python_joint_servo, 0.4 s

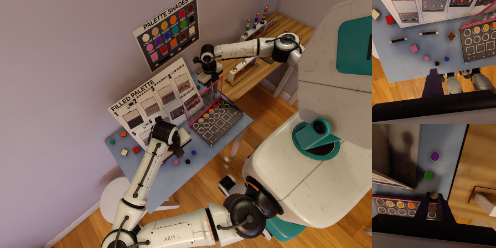R joints 89 13 -97 60 -81 89 -137, 539 -93 49, -14 0 -99, 5 -100 0, 25. L joints 100 68 -87 129 100 -97 61, 341 270 152, 0 0 -100, 0 -100 0, 0. Torso joints 281. Base. Camera 115 289 857, 41 -16 -90, -60 -79 -13
right.servo_j([1.560, 0.235, -1.701, 1.047, -1.413, 1.552, -2.385])
right.gripper.move(0.025)
left.servo_j([1.744, 1.195, -1.519, 2.252, 1.754, -1.692, 1.071])
left.gripper.move(0.000)
torso.move(0.281)
base.move(0.000, 0.000, 0.000)

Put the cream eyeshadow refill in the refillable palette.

right.servo_j([1.698, 0.189, -1.623, 0.927, -1.297, 1.682, -1.916])
right.gripper.move(0.020)
